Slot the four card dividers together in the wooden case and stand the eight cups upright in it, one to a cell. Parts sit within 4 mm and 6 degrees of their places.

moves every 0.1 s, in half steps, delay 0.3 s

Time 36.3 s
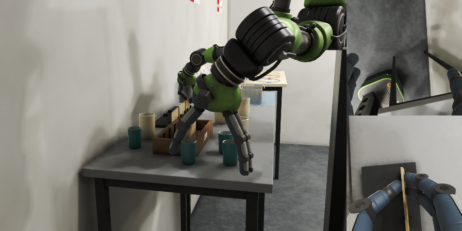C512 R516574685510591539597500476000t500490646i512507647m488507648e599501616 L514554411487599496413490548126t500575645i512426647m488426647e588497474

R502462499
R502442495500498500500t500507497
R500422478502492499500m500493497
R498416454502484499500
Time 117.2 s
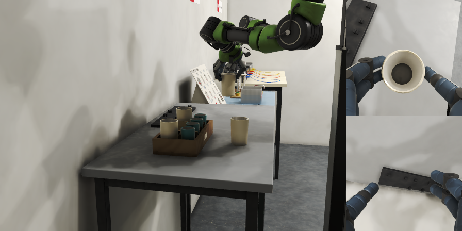C512 R558540681460591487522496402077t500452646i512547647m488546647e618500592 L551539613502580560600500495051t500534645i512466646m488465647e589499516

L417500397500470500500
L415498397498470501500
L418500398498470501500
L416498399498470501500
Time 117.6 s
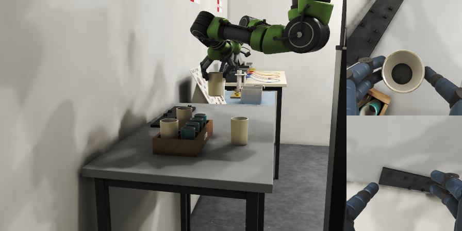C512 R558540681460591487522496402077t500452646i512547647m488546647e618500592 L536536595492580559599500514051t500534645i512466646m488465647e592500508

L416500399498470501500
L420506402498472501500
L426516410498474501500
L439534426500478500500
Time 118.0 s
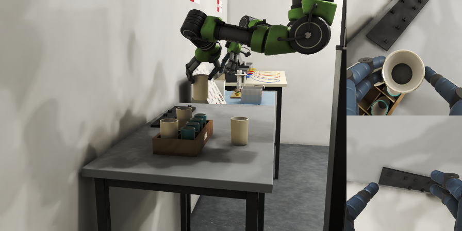C512 R559540681460591487522496402077t500452646i512547647m488546647e618500592 L523536579483580557596500529051t500534645i512466646m488465647e593501504

L456552446500484500500
L476562467498490501500
L492562484
L500546496
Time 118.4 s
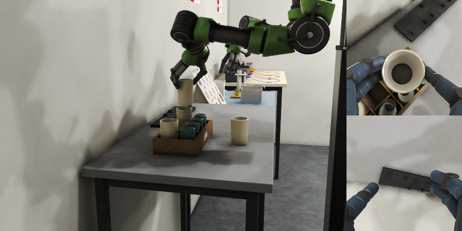C512 R558540681460591487522496402077t500452646i512547647m488546647e618500592 L507539561473581553589499546051t500534645i512466646m488465647e590501502

L502528499
hold
L502502499
hold
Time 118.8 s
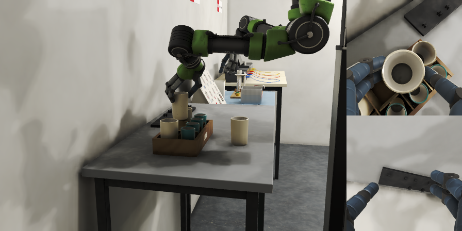C512 R558540681460591487522496402077t500452646i512547647m488546647e618500591 L504550556471581551587500550051t500534645i512466646m488465647e589500501

hold
L503502501
L503506501
L503518501
L503530501
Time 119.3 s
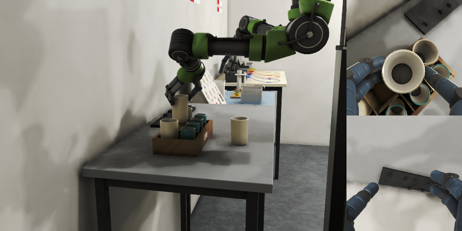C512 R558540681460591487522496402077t500452646i512547647m488546647e618500591 L504551557471581551587500550051t500534645i512466646m488465647e589500501

L502544499
L502550499
L502548499
L502542499
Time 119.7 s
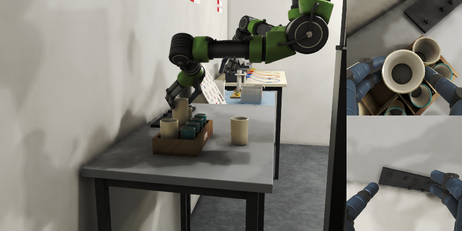C512 R559540681460591487522496402077t500452646i512547647m488546647e618500591 L504555557471581551587500550051t500534645i512466646m488465647e589500502

L502530499
L502518499
hold
hold
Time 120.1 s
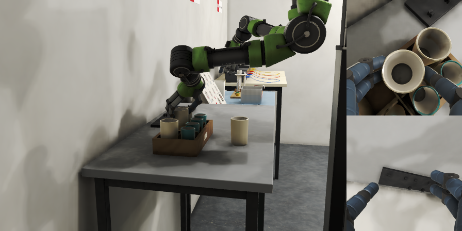C512 R558540681460591487522496402077t500452646i512547647m488546647e618500592 L504564557471581551587500550051t500534645i512466646m488465647e587500502

hold
R498498492 L504500498500496500500t500494499i500505499m500506499
R491498482501498497500 L504500498500494500500t500498500i500502500m500502500
R473498457501494493500 Lt500501500i500499500m500499500
R455498431500490487500 L502498499t500502500i500498500m500498500
